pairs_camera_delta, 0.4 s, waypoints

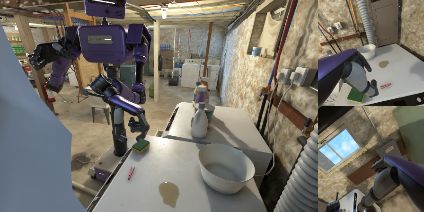R -672 -304 912, 63 61 -49, -74 28 -61, 168, tips 26 -19 216, 37 182 218, 7 183 219, -22 184 213, -49 181 180. L -129 170 692, 9 100 -2, -99 10 14, 24, tips 28 -44 200, 30 -113 198, 11 -76 129, -17 -71 115, -37 -69 104. Camera 1585, 1 -92 -38

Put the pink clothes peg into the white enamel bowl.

R: position x=+0 y=+0 z=+0 rotation rx=-0.1 ry=-0.3 rz=-0.3 thumb thumb_x=+0 thumb_y=+0 thumb_z=+0 index index_x=+0 index_y=+0 index_z=+0 ring ring_x=+0 ring_y=+0 ring_z=+0 little little_x=+0 little_y=+0 little_z=+0 | L: position x=-20 y=+32 z=+19 rotation rx=+6.3 ry=-1.5 rz=-2.0 grip=-6 thumb thumb_x=+2 thumb_y=-7 thumb_z=-4 index index_x=+0 index_y=-1 index_z=+0 middle middle_x=+0 middle_y=+0 middle_z=+1 ring ring_x=+0 ring_y=+0 ring_z=+0 little little_x=+1 little_y=+0 little_z=+0
